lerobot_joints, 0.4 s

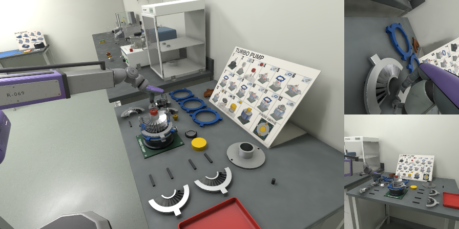R joints -9 78 169 -39 -53 29, 774 16 15, -8 -40 -91, 98 -19 0, 7, tips 15 30 122, 15 67 123, 6 37 87, -8 31 78, -19 32 71. Torso joints 689. Base. Camera 401 -760 516, 41 73 -54, 83 -54 -11
{"j1.pos": -9.2, "j2.pos": 78.2, "j3.pos": 168.8, "j4.pos": -39.2, "j5.pos": -53.5, "j6.pos": 28.9, "grip.pos": 8, "thumb_x.pos": 15.1, "thumb_y.pos": 29.8, "thumb_z.pos": 121.6, "index_x.pos": 15.1, "index_y.pos": 67.5, "index_z.pos": 122.6, "middle_x.pos": 6.2, "middle_y.pos": 36.7, "middle_z.pos": 87.0, "ring_x.pos": -8.4, "ring_y.pos": 31.4, "ring_z.pos": 77.9, "little_x.pos": -18.5, "little_y.pos": 32.1, "little_z.pos": 70.6, "t1.pos": 688.7, "forward.pos": 0.0, "left.pos": 0.0, "turn_left.pos": 0.0}

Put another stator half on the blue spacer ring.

{"j1.pos": -9.2, "j2.pos": 78.2, "j3.pos": 168.8, "j4.pos": -39.2, "j5.pos": -53.5, "j6.pos": 28.9, "grip.pos": 1, "thumb_x.pos": 15.2, "thumb_y.pos": 35.3, "thumb_z.pos": 122.1, "index_x.pos": 15.7, "index_y.pos": 63.8, "index_z.pos": 122.6, "middle_x.pos": 6.2, "middle_y.pos": 36.1, "middle_z.pos": 86.7, "ring_x.pos": -8.4, "ring_y.pos": 31.5, "ring_z.pos": 77.0, "little_x.pos": -18.1, "little_y.pos": 32.3, "little_z.pos": 71.0, "t1.pos": 688.7, "forward.pos": 0.1, "left.pos": -0.1, "turn_left.pos": 0.0}
